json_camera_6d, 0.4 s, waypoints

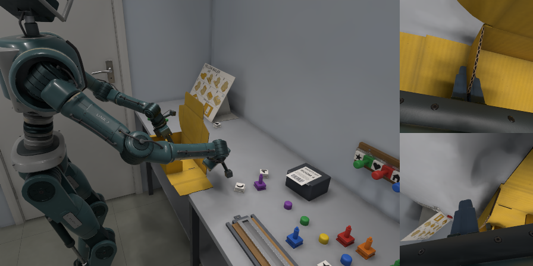R 61 124 1192, -3 30 95, -73 64 -23, 0. L -144 51 1425, 37 74 56, 41 41 -82, 2. Base. Camera 1456, 0 -90 -44
{"right": {"position": [0.061, 0.124, 1.192], "rotation": [0.685, 0.701, -0.199, -0.728, 0.645, -0.233], "gripper": 0.000}, "left": {"position": [-0.144, 0.051, 1.425], "rotation": [0.833, -0.531, 0.155, 0.412, 0.407, -0.816], "gripper": 0.002}, "base": [0.000, 0.000, 0.000]}

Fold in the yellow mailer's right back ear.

{"right": {"position": [0.022, 0.134, 1.178], "rotation": [0.709, 0.658, -0.253, -0.702, 0.692, -0.166], "gripper": 0.000}, "left": {"position": [-0.145, 0.063, 1.434], "rotation": [0.837, -0.523, 0.162, 0.415, 0.414, -0.810], "gripper": 0.000}, "base": [0.000, 0.000, 0.000]}
